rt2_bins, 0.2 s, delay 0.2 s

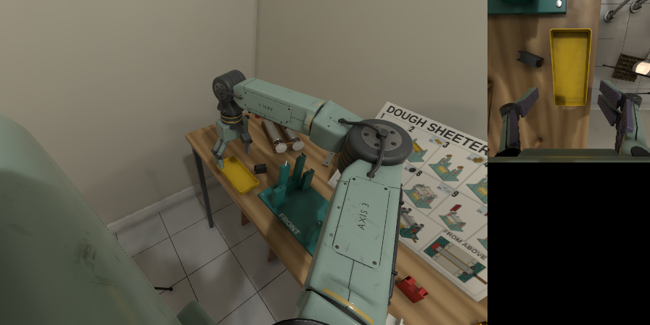R 598 425 875, 1 -1 -100, -96 27 -1, 100. Base. Head 41 44. Camera 219 54 1353, 55 47 -69, 65 -76 0

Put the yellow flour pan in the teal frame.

0 125 125 114 128 128 129 43 128 128 128 128 128
